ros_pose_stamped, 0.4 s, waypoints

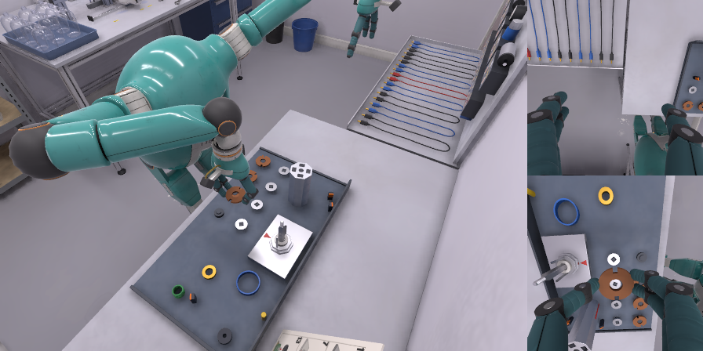R 438 -245 155, 0 1 -100, -100 -1 0, 41, tips 0 -29 145, 12 28 146, -12 29 146. L 485 348 301, 0 0 -100, 0 -100 0, 126, tips 0 75 145, 12 -74 147, -12 -74 147. Base. Camera 748 -564 728, -38 54 -76, 83 55 -2
right_pose: {position: {x: 0.4381, y: -0.2451, z: 0.1554}, orientation: {x: -0.712, y: 0.702, z: 0.004, w: 0.005}}
right_gripper: {position: 0.0409}
right_thumb: {thumb_x: 0.0000, thumb_y: -0.0293, thumb_z: 0.1450}
right_index: {index_x: 0.0115, index_y: 0.0279, index_z: 0.1461}
right_middle: {middle_x: -0.0115, middle_y: 0.0295, middle_z: 0.1463}
left_pose: {position: {x: 0.4848, y: 0.3484, z: 0.3009}, orientation: {x: -1.000, y: -0.001, z: 0.000, w: 0.000}}
left_gripper: {position: 0.1261}
left_thumb: {thumb_x: 0.0000, thumb_y: 0.0751, thumb_z: 0.1455}
left_index: {index_x: 0.0115, index_y: -0.0741, index_z: 0.1465}
left_middle: {middle_x: -0.0115, middle_y: -0.0741, middle_z: 0.1465}
base: {forward: 0.0000, left: 0.0000, turn_left: 0.000}

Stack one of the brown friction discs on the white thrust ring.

right_pose: {position: {x: 0.5684, y: -0.2409, z: 0.1506}, orientation: {x: -0.712, y: 0.702, z: -0.002, w: 0.005}}
right_gripper: {position: 0.0265}
right_thumb: {thumb_x: 0.0000, thumb_y: -0.0134, thumb_z: 0.1408}
right_index: {index_x: 0.0115, index_y: 0.0165, index_z: 0.1431}
right_middle: {middle_x: -0.0115, middle_y: 0.0158, middle_z: 0.1433}
left_pose: {position: {x: 0.4849, y: 0.3484, z: 0.3009}, orientation: {x: -1.000, y: -0.001, z: 0.000, w: 0.000}}
base: {forward: -0.0001, left: -0.0001, turn_left: 0.000}
